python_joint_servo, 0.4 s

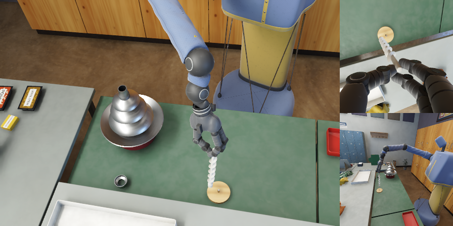R joints 108 5 -105 64 -64 19 63, 980 180 351, 20 29 -94, -8 96 28, 0, tips 0 -10 175, 15 13 179, -15 0 174. Torso joints 653. Base. Camera 1594 497 1560, -46 -36 -81, -50 86 -10
arm.servo_j([1.878, 0.080, -1.833, 1.117, -1.113, 0.335, 1.094])
arm.gripper.move(0.000)
arm.move_thumb(0.000, -0.010, 0.175)
arm.move_index(0.015, 0.013, 0.179)
arm.move_middle(-0.015, 0.000, 0.174)
torso.move(0.653)
base.move(0.000, 0.000, 0.000)

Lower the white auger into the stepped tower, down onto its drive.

arm.servo_j([1.959, 0.203, -1.812, 1.227, -1.169, 0.370, 1.119])
arm.move_thumb(0.000, 0.013, 0.162)
arm.move_index(0.015, -0.013, 0.167)
arm.move_middle(-0.015, -0.011, 0.168)
